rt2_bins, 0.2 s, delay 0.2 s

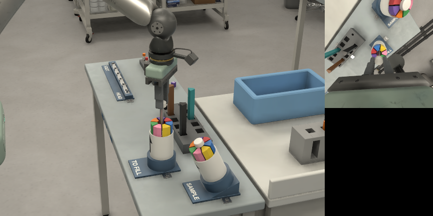R 572 -138 209, 0 0 -100, -62 -78 0, 24. Base. Camera 238 -1338 859, 24 85 -47, 96 -27 0

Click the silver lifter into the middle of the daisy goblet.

0 128 128 116 128 128 128 255 128 128 128
